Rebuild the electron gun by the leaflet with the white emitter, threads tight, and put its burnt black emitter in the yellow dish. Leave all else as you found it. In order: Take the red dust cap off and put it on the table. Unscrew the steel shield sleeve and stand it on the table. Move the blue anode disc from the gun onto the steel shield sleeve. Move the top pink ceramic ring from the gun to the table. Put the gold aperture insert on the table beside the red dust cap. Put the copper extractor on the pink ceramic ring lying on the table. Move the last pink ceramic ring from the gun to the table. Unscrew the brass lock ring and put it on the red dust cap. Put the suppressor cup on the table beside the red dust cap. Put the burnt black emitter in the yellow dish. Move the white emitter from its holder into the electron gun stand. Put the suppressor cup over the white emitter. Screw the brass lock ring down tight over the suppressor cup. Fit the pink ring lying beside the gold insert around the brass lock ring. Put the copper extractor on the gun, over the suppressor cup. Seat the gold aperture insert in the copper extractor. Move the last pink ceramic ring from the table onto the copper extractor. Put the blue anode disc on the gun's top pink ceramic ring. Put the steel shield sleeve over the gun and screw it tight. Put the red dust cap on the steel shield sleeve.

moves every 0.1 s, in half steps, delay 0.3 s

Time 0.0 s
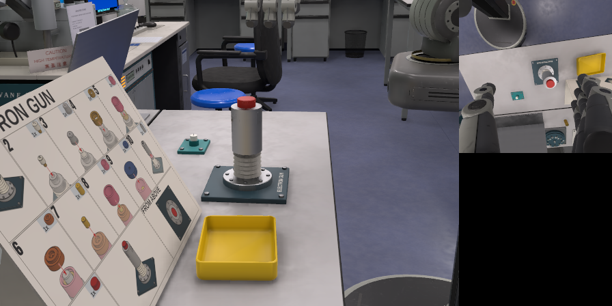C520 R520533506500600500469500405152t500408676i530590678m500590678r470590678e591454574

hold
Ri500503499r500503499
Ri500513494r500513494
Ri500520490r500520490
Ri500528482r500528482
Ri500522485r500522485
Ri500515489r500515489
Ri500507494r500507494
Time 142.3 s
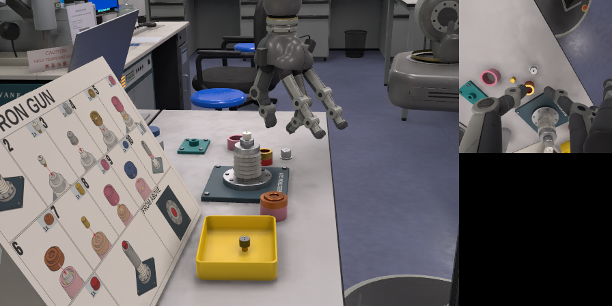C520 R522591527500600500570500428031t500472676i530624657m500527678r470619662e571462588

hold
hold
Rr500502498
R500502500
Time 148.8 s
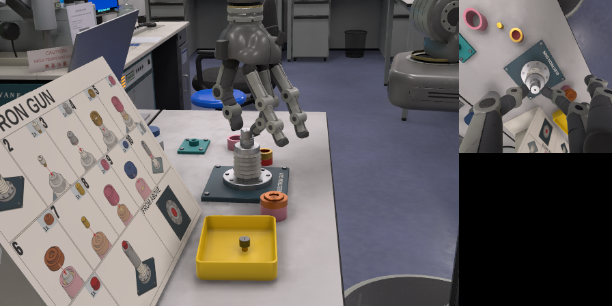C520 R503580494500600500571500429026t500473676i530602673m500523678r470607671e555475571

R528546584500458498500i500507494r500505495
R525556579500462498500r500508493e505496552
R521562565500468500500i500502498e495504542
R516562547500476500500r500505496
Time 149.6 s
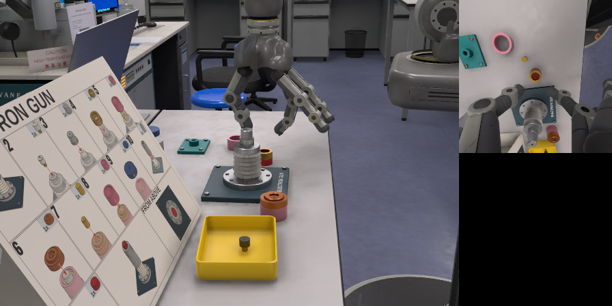C520 R512592522500600499596500471044t500466676i530624657m500533678r470624658e560469590

hold
hold
R500512500
R500526502
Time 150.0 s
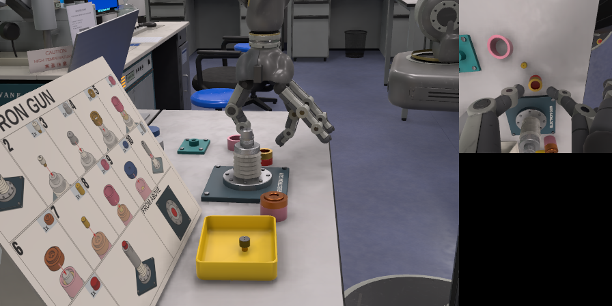C520 R513597524500600500597500474044t500465676i530624657m500533678r470624657e558471591

R500530500
R500528500
R502522500
R502514500
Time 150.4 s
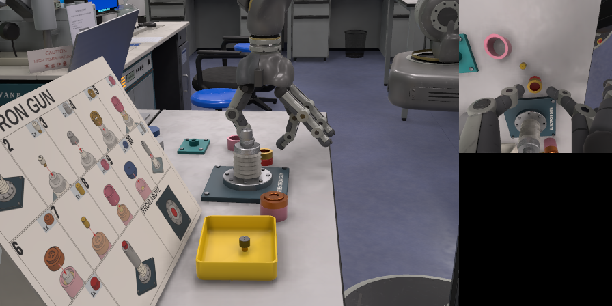C520 R513600524500600500597500474044t500465676i530624657m500533678r470625657e557472590

R500506502
hold
hold
R500500500
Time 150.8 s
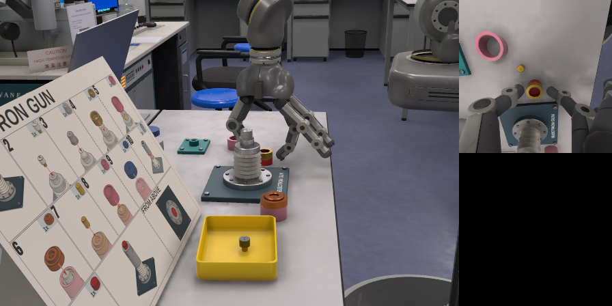C520 R513605524500600500596500474044t500465676i530624657m500533678r470625657e554474589

Rt500504500m500496500
Rt500505500m500495500
Rm500495500
Rt500505500m500495500
Rt500505500m500495500
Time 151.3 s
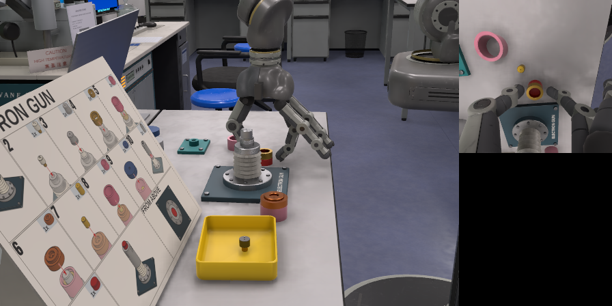C520 R513605524500600500596500474041t500467676i530624657m500531678r470625657e554474589

Rm500495500
Rt500501500m500499500
Rt500502499i500499501m500496498r500498501
R500498500t500504498i500494505m500492497r500493506
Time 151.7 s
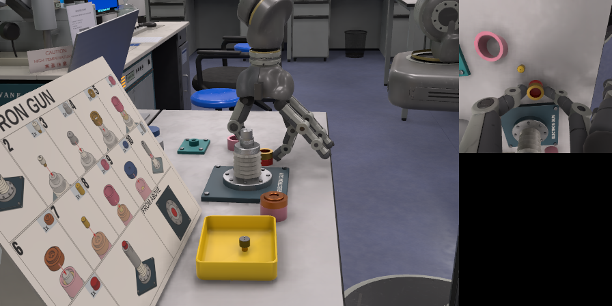C520 R513605524500600500596500474030t500472676i530624657m500526678r470625657e554474589

R500484500i500493506r500493506
R500464498500498500500t500505499i500492506r500492506
R498442489500494500500i500492506r500492506
R492424474500488500500i500492506r500492506
R483418456500478498500i500492505r500492505
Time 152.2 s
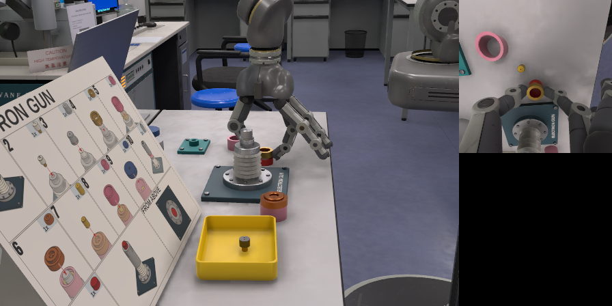C520 R513603524500600500597500474028t500473675i530620661m500524678r470620661e555474590

R480424442500470498500i500492505r500492505
R476432429500464500500i500492505r500492505
R475442421502462500500i500493504r500493504
R473460420502462500500
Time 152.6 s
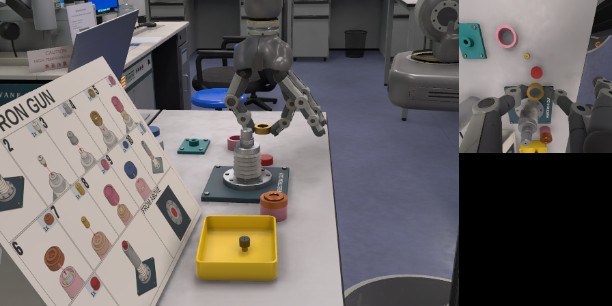C520 R511588518500600500599500484028t500473676i530611668m500524678r470610668e560470589

R474482426500464500500
R484506451498476500500i500498501
R492520476500488502500
R497516493500496502500
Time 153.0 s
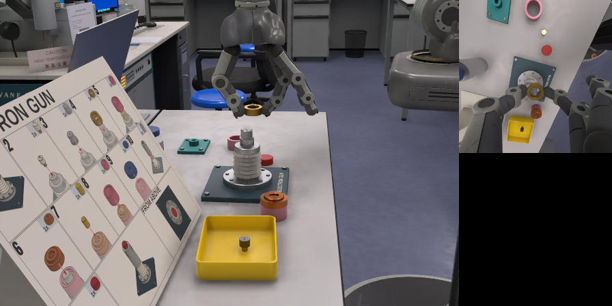C520 R505575502500600500599500512028t500473676i530602673m500524678r470602673e555474581

hold
hold
hold
R500504502
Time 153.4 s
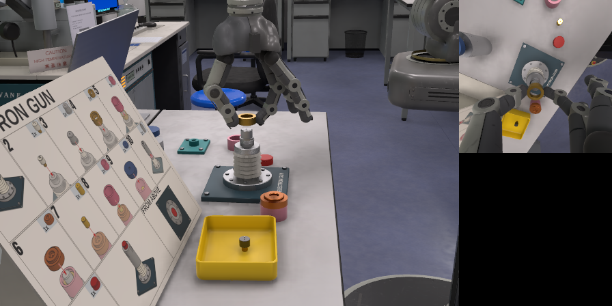C520 R503578495500600501597500524028t500473676i530601673m500524678r470601673e550478576

R500510502
R500514502
R500516500
R500518500
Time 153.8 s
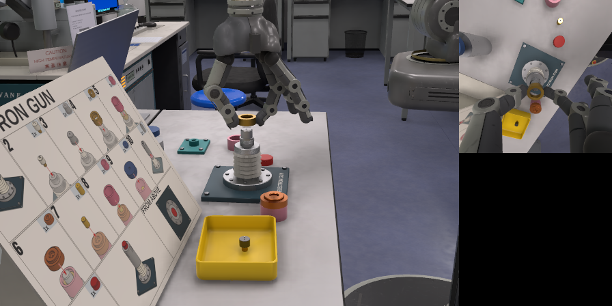C520 R503578495500600500597500524028t500473676i530601673m500524678r470601673e550478576

R500522500
R500522500
R500518500
R502510500
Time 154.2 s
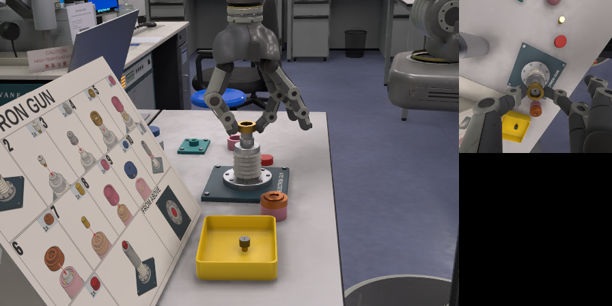C520 R503582495500600500597500524028t500473676i530600673m500525678r470601673e549480576

hold
R500500502
hold
hold
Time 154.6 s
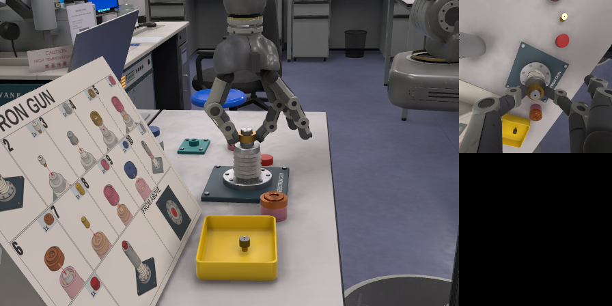C520 R503586495500600500597500524028t500473676i530600673m500524678r470601673e548481575

hold
R500500500500546500500e525478474
R500500500500592500500e550460446
R500498498500604500500
R500498500500604500500
R500500502500604500500
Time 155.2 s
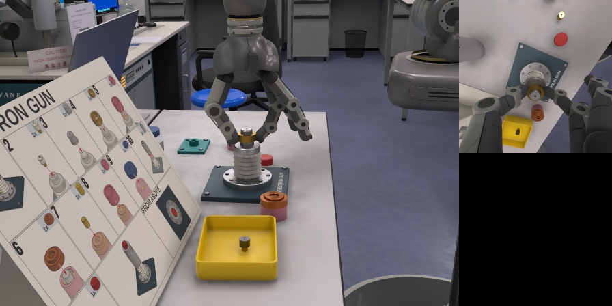C520 R503586495500600500599500510028t500473676i530600673m500524677r470601673e550479573

R500498500500602502500
R500498500500600500500
R500500500500600500500
R500500500500602500500
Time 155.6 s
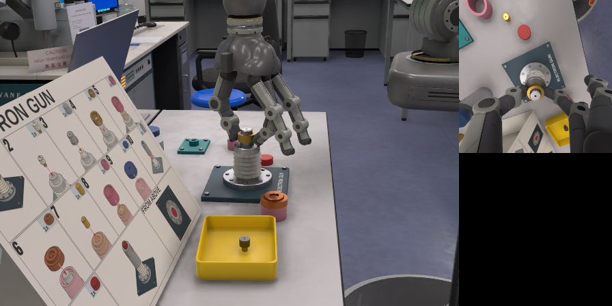C520 R503586495500600500576500435028t500473676i530600673m500525677r470601673e557474566

R500498500500602500500
R500500500500602500500
R498500500500602500500
R500498500500600500500
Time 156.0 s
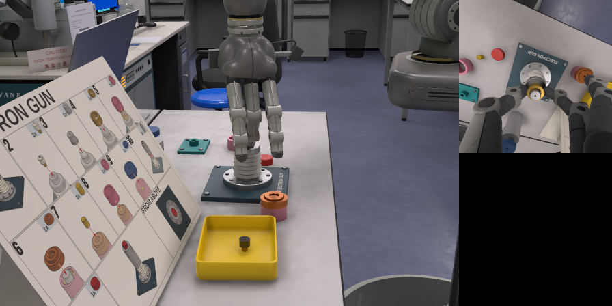C520 R503586495500600500507500400028t500473676i530600673m500525677r470601673e561472562

R500498500500600500500
R498500500500602500500
R498500502500602500500
R500500502500602500500m500494499
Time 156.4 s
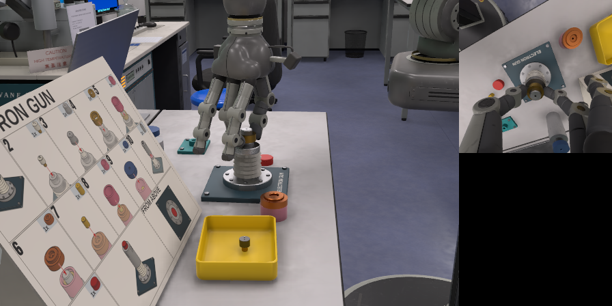C520 R503586494500600500434500424028t500473676i530600673m500525677r470601673e564471557

R500500502500602500500
R500500502500602500500
R500500502500604500500
R500500502500606500500
